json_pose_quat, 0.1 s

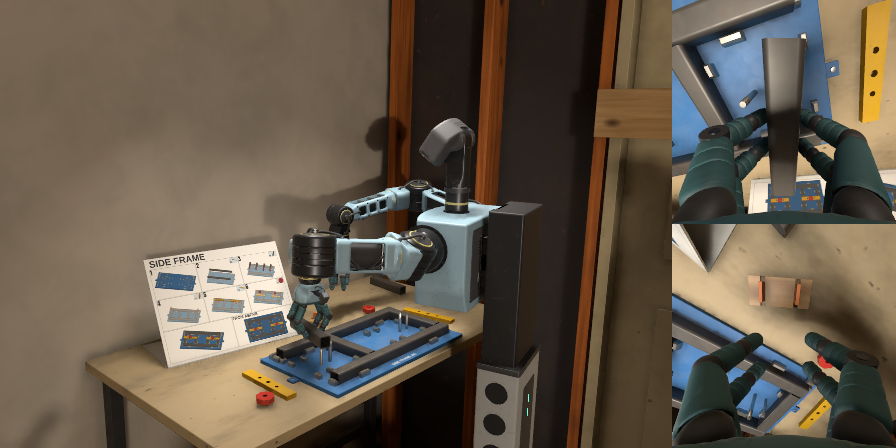R 465 -87 980, 0 0 -100, 37 -93 0, 43, tips 18 -29 131, 19 29 131, -19 29 131, -19 -29 131. L 355 245 952, 0 0 -100, 48 88 0, 25, tips 18 20 131, 19 -21 131, -19 -21 131, -19 20 130. Base. Camera -485 1487 1531, 51 -84 -19, -85 -52 1
{"right": {"position": [0.465, -0.087, 0.980], "rotation": [0.001, -0.982, -0.188, 0.001], "gripper": 0.043, "thumb": [0.018, -0.029, 0.131], "index": [0.019, 0.029, 0.131], "middle": [-0.019, 0.029, 0.131], "ring": [-0.019, -0.029, 0.131]}, "left": {"position": [0.355, 0.245, 0.952], "rotation": [0.001, 0.245, 0.970, 0.000], "gripper": 0.025, "thumb": [0.018, 0.020, 0.131], "index": [0.019, -0.021, 0.131], "middle": [-0.019, -0.021, 0.131], "ring": [-0.019, 0.020, 0.130]}, "base": [0.000, 0.000, 0.000]}

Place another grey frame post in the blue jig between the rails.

{"right": {"position": [0.472, -0.142, 0.975], "rotation": [0.000, -0.990, -0.140, 0.001], "thumb": [0.018, -0.030, 0.131], "ring": [-0.019, -0.030, 0.131]}, "left": {"position": [0.335, 0.271, 0.937], "rotation": [-0.003, 0.160, 0.987, -0.002], "gripper": 0.010, "thumb": [0.018, -0.004, 0.120], "index": [0.019, 0.016, 0.110], "middle": [-0.019, 0.017, 0.109], "ring": [-0.019, -0.014, 0.111]}}
